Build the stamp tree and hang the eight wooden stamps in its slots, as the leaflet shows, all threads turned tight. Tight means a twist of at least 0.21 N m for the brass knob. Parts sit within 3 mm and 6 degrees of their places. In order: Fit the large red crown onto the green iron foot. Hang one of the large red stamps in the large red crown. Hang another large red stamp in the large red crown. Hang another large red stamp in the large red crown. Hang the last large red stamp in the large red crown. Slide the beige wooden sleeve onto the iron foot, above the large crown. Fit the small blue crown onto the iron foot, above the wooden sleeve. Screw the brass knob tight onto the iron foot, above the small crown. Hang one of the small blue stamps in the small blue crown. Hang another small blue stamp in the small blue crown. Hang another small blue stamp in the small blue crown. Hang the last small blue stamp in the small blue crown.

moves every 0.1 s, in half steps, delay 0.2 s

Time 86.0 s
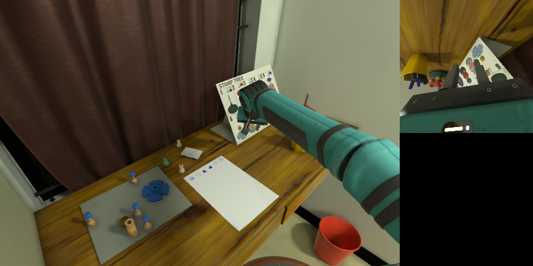C534 R547623431514584552403501525038

R384502394498478502500
R384502394498478502500
R384502394498478502500
R386502394498478500500
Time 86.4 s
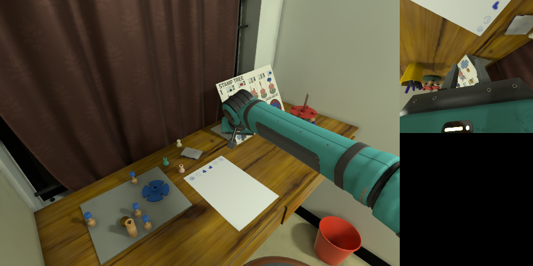C534 R529623414508585553401500514038

R384502394498480500500
R384502394498480502500
R384502392498478502500
R384504392498478502500
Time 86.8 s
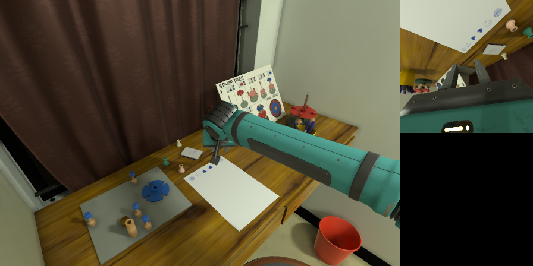C534 R509624396502585553400501502038

R384504392496478500500
R384504394496478500500
R384504394496478500500
R382506394498478502500
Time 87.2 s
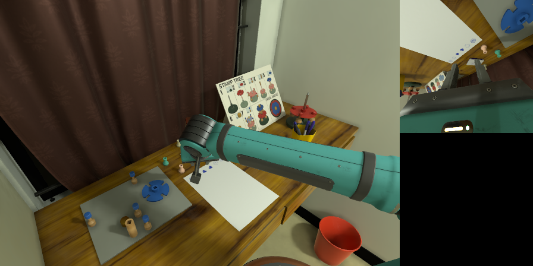C534 R493625382496585553400501491038

R382506392498478502500
R382506392498478502500
R382506392498478500500
R382510392498478500500
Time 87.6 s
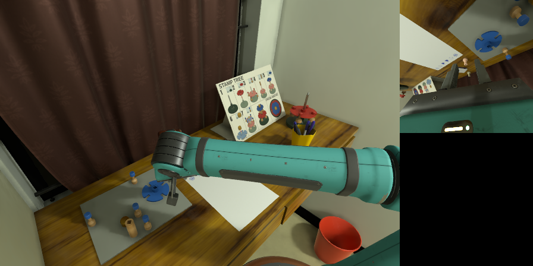C534 R475626365490585552402501480038

R382512394496480500500
R389518399496480500500
R398526411498482500500
R418532431498486502500
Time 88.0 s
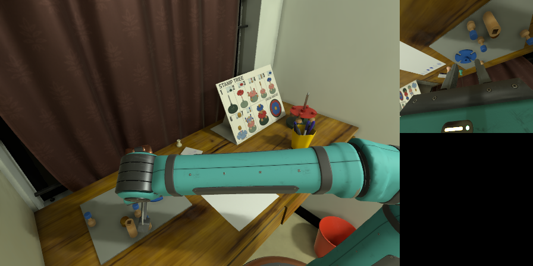C534 R456627349484586549405501469038

R444536457498490502500
R468530477
hold
hold
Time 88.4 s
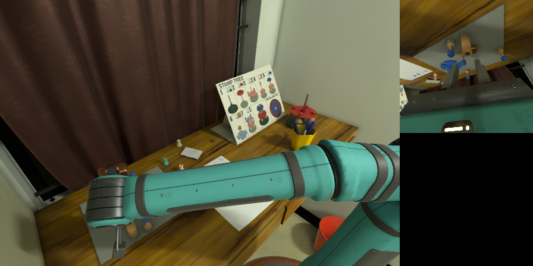C534 R444632339481586548407500462038

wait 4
R502498502
hold
hold
hold
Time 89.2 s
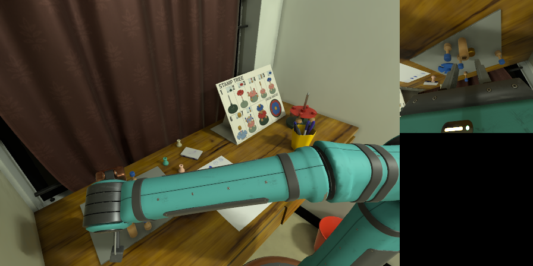C534 R442634338480586547408500461038

R502506502
R502514504
R503524506
R501530508
R501534508
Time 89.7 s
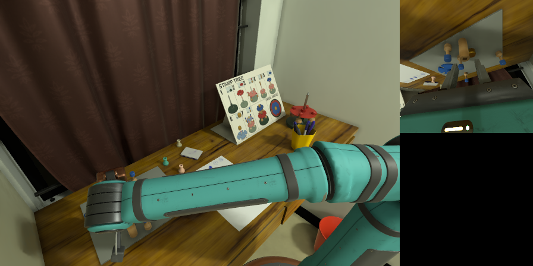C534 R443636339480586547408500461038

R501536508
R501530506
R500522504
hold
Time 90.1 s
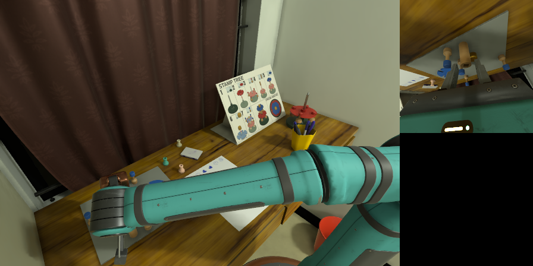C534 R442641340480586547408500461038

hold
hold
R502498500500500500462
hold
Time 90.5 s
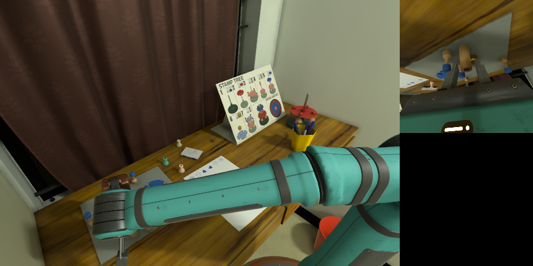C534 R442644341480586547408500461038

hold
hold
R502498500
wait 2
R502484500
R502468504
R508442517502502500500
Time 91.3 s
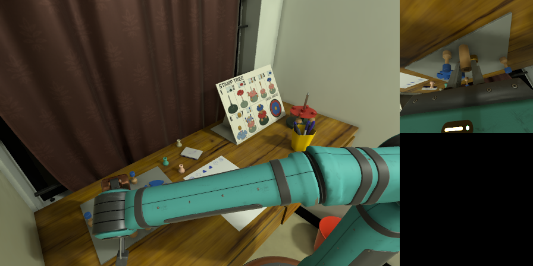C534 R442644341480586547408500461022

R513420537502506500500
R524406564502510500500
R536402585502514502500
R551408602504518502500
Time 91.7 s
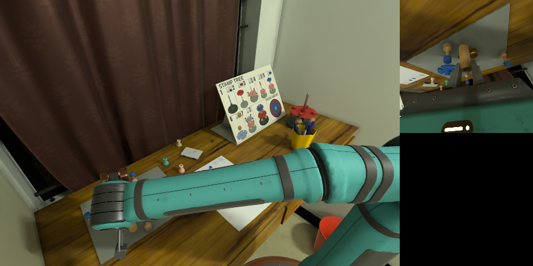C534 R443637343481586548407500462022

R564414611504518502500
R576426614504518500500
R588436613504518500500
R598446610504518500500
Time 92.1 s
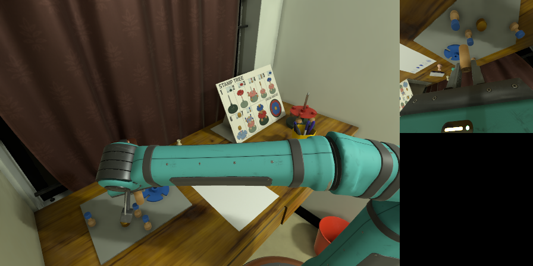C534 R449623357484585550405500470022

R606452605504518500500
R611458603502516500500
R617462600502516500500
R619466598502514500500
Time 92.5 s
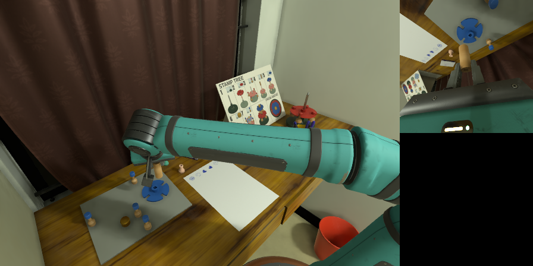C534 R463614375489585552402500479022

R623470596502514500500
R623472594502514500500
R624476591502514500500
R626476591502514498500
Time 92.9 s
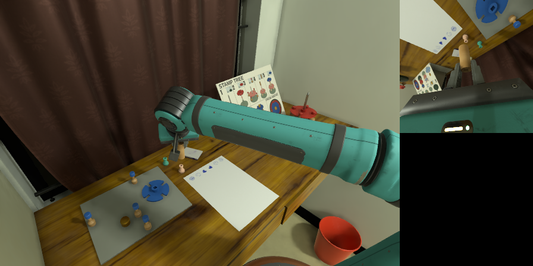C534 R482608390492585552401499487022

R626478589502514498500
R628480591500514498500
R628480589500514500500
R630480589500514500500
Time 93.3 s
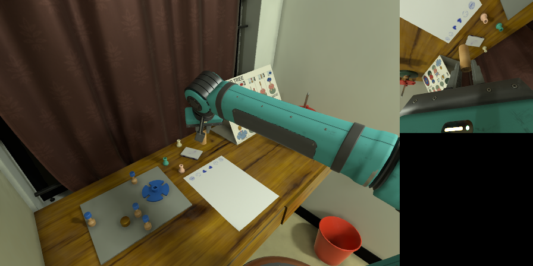C534 R501604405496585553400499494022

R630480589502514500500
R630482589502514498500
R630484587502514498500
R630484587500512498500
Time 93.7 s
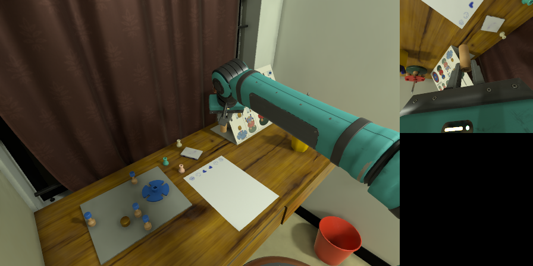C534 R523601420500585553400499502022

R630484587500512498500
R632486587500512498500
R632486587500514498500
R634486587500514500500
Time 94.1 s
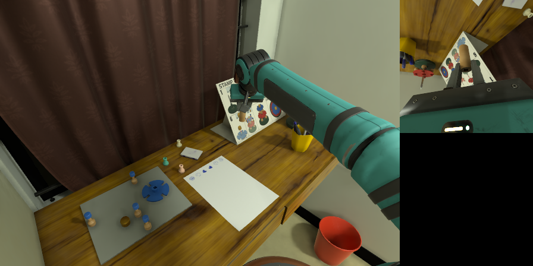C534 R540599432503585552400499507022

R632488587500514500500
R632488587500512498500
R632488585502512498500
R634488585502512498500
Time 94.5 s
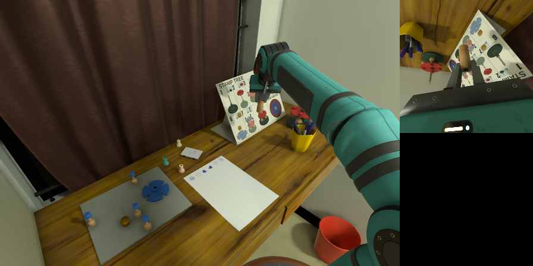C534 R563597447507586551401499515022

R634490585500512500500
R634490585500512500500
R632492585500512500500
R632490583500512498500
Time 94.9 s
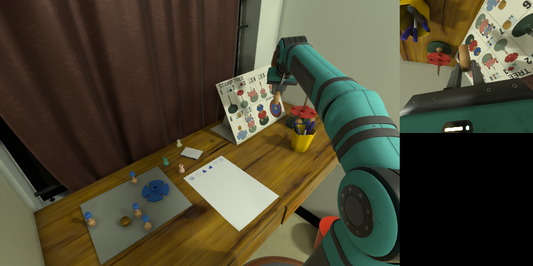C534 R584595461510586551402499521022

R632490583500512498500
R632492583500512498500
R630496581500512498500
R623502578500512500500
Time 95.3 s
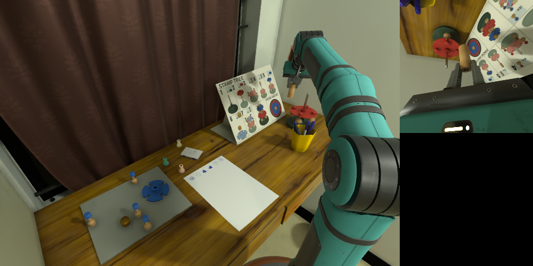C534 R602594472513586550404499527022

R613506570500510500500
R589510554
R561514537
R534510519502502498500
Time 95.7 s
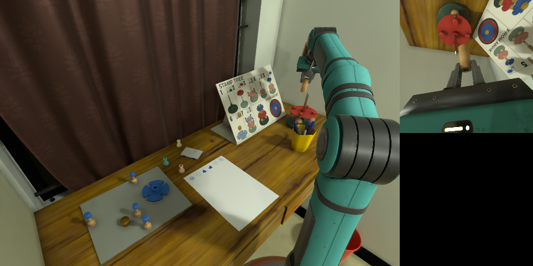C534 R622594485516586548405499533022

hold
hold
hold
hold
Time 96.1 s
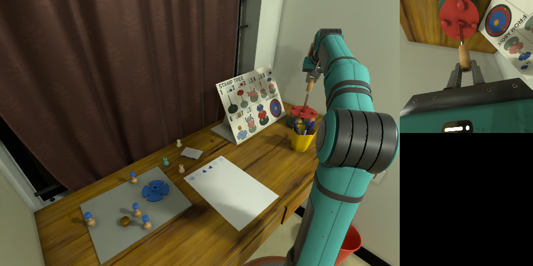C534 R629596490517586548406500534022

hold
hold
R499496494
hold
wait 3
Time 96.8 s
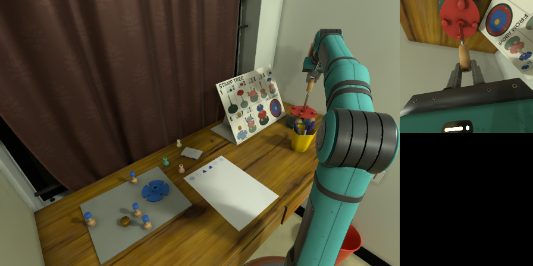C534 R629596490517586548406500534022

R500498496
R500500496
R500504496
R500508496
R500512496
R502512496
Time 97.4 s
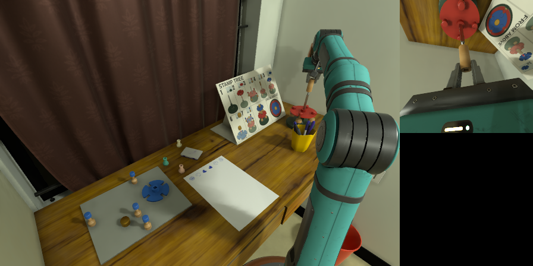C534 R629597490517586548406500534022

R502512496
R502512496
R500512498
R500512498
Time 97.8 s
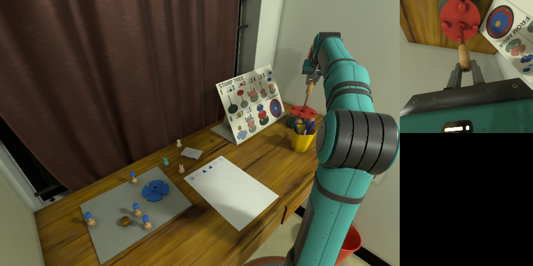C534 R629599490517586548406500534022

R500512498
R500512496
R500510496
hold
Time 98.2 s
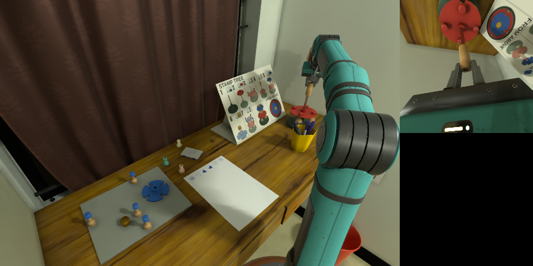C534 R629602490517586548406500534022

hold
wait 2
R502504498
R502512498
R502520498
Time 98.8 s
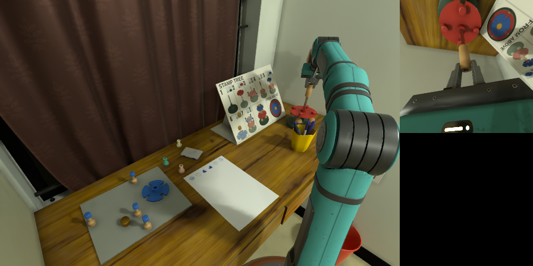C534 R629603490517586548406500534022

R500524496
R500526496
R500528496
R500528498
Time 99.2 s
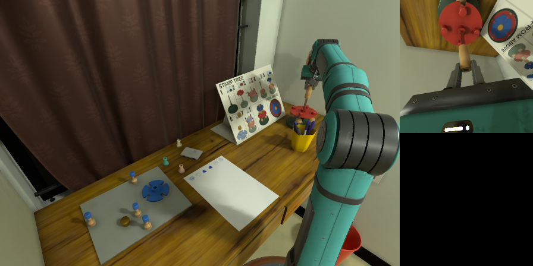C534 R629606490517586548406500534022

R500528498
R500528498
R500528496
R500528498
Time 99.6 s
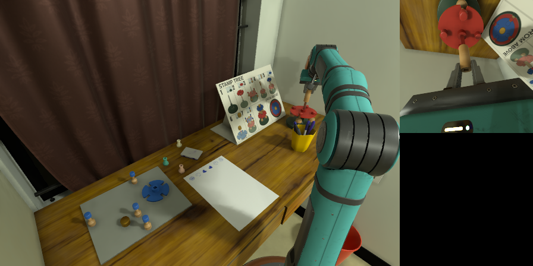C534 R629611490517586548406500534022

R500528498
R500528498
R500528498
R500524498500500502500
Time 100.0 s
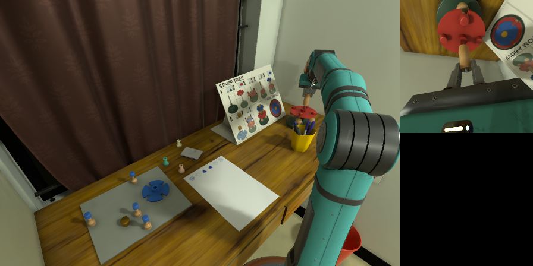C534 R629616490518586548406500534022

R500520498
R500512498
hold
R500500498500500500500
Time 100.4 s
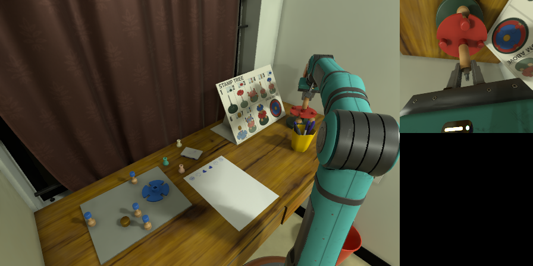C534 R629620490517586548406500534022

hold
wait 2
R500498498500500500516
hold
hold
